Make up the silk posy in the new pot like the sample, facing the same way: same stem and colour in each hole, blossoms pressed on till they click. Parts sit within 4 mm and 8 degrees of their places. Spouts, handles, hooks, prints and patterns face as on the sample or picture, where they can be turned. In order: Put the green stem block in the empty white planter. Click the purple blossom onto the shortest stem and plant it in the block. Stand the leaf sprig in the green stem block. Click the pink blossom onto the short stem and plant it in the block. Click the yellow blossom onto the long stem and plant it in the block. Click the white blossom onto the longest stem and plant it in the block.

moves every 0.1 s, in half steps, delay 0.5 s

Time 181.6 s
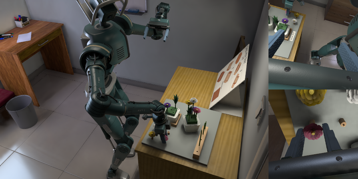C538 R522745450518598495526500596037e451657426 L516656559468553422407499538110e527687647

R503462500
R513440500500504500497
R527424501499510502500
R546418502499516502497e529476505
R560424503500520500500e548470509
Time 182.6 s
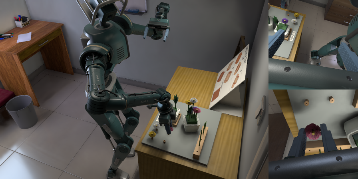C538 R529726451517598494535500594029e452654426 L516656559468553422407499538110e527687647

R593478526500532500500e592484555
R591494529500530500500e591498562
R587514531500530500500e585508567
R568536527500526497500
R549554522500518497500
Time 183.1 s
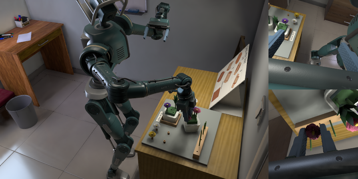C538 R552711454514599491558499582027e472647433 L516656559468553422407499538110e527687647

R526556512498508499500
R511544506
R502524501
hold
hold
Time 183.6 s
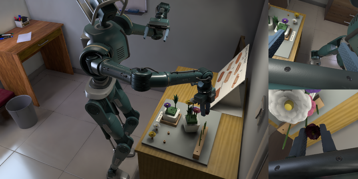C538 R573713462511599488576500564027e495647450 L516656560468553422407499538110e527687647

R500500500500500500497
hold
hold
R500500500500500500497
hold
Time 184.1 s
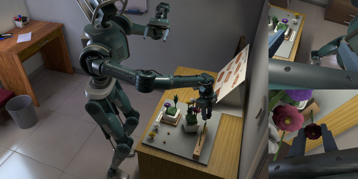C538 R577723464511599487579500562031e500652454 L516656559468553422407499538110e527687647

hold
R500500500500500500507
hold
hold
R500508497500500500490
R500516497
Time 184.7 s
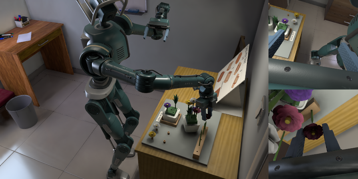C538 R577723463511599487579500561036e500652454 L516656559468553422407499538110e527687647

R498518499502502501500
R500518500
R500518500500500500500
R500520500
R498522499
R494526498500500503500
R494534495499500504500
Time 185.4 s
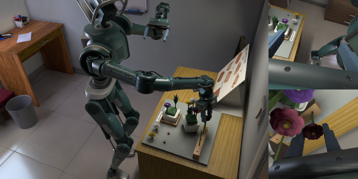C538 R576726463510599487579500561037e500654454 L516656559468553422407499538110e527687647

R492542494
R492544494
R492542494
R495532496e504504505
R497520498
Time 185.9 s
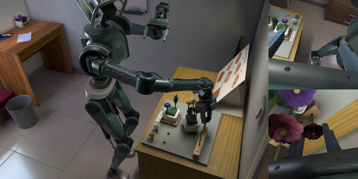C538 R577728463511599487579499561037e500656454 L516656560468553422407499538110e527687647

R498506499500500503500
R498492499
R500474500500500500500
R500458500
R500456500
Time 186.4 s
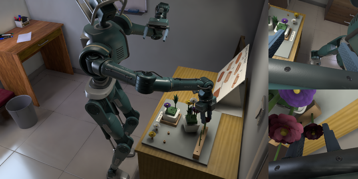C538 R577728463511599487579500561037e500655454 L516656560468553422407499538110e527687647

R500460500
R501470498
R500480500
hold
R500498500
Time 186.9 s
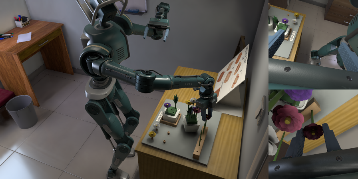C538 R577722463510599487579500561037e500653454 L516656560468553422407499538110e527687647

hold
hold
R500480500
R500458500
R496430502500498500500e491460498
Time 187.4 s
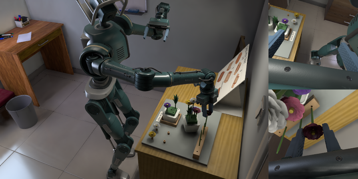C538 R577716463510599487579500561037e499650453 L516656559468553422407499538110e527687647

R492410507500496500500
R489398512500494500500
R482396517502492501500
R476398522502490501500
R469404527500488500500e478452496
R459410537500484500500e472452494
